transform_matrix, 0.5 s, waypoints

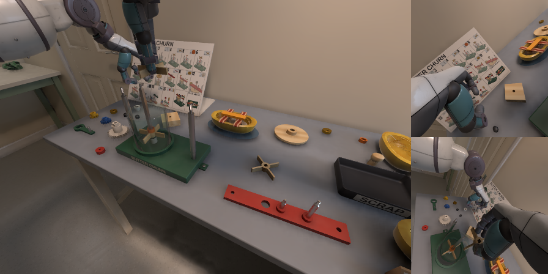R 578 350 273, 1 -1 -100, 71 70 0, 25, tips 21 35 153, 33 81 155, 10 81 154. L 716 551 151, -1 0 -100, -97 26 1, 16, tips 24 -33 134, 26 -84 135, 9 -54 93. Base. Camera 261 40 373, 71 36 -61, 45 -89 0
right matrix: -0.701 0.714 0.007 0.578 0.714 0.701 -0.011 0.350 -0.013 -0.003 -1.000 0.273; gripper: 0.025; thumb: 0.021 0.035 0.153; index: 0.033 0.081 0.155; middle: 0.010 0.081 0.154
left matrix: -0.262 -0.965 -0.009 0.716 -0.965 0.262 -0.005 0.551 0.007 0.007 -1.000 0.151; gripper: 0.016; thumb: 0.024 -0.033 0.134; index: 0.026 -0.084 0.135; middle: 0.009 -0.054 0.093
base: 0.000 0.000 0.000

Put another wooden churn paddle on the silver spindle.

right matrix: -0.749 0.663 0.003 0.558 0.663 0.749 -0.003 0.382 -0.004 0.000 -1.000 0.260; gripper: 0.010; thumb: 0.024 0.047 0.150; index: 0.033 0.075 0.153; middle: 0.009 0.075 0.152
left matrix: -0.262 -0.965 -0.003 0.717 -0.965 0.262 0.003 0.555 -0.002 0.004 -1.000 0.148; thumb: 0.025 -0.032 0.134; index: 0.025 -0.084 0.136; middle: 0.009 -0.054 0.092
